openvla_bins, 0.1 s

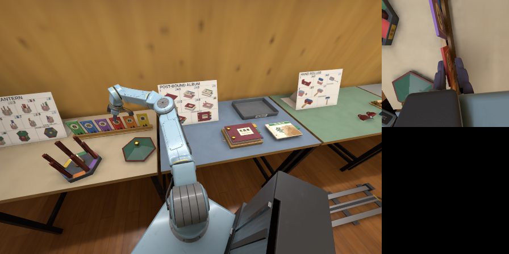R -491 -53 850, -42 71 57, -19 -68 70, 18. Camera 680, 0 -72 -69

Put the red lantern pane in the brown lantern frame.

128 128 128 128 128 128 62
